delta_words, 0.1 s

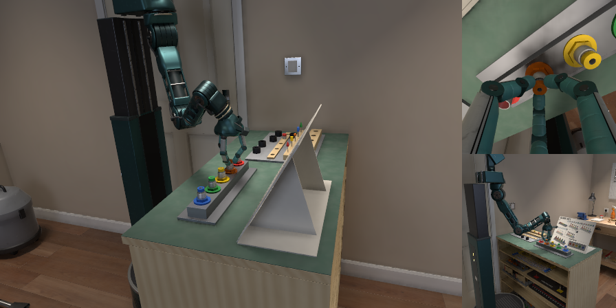R -28 385 1035, -3 100 1, -100 -3 -9, 16, tips 0 -15 152, 14 8 152, -16 9 152. Base. Camera 1332, -2 33 94, 100 7 0

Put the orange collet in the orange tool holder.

R up 4 tipaway 0 open 2t500498500i501501500m499501500 B500500500
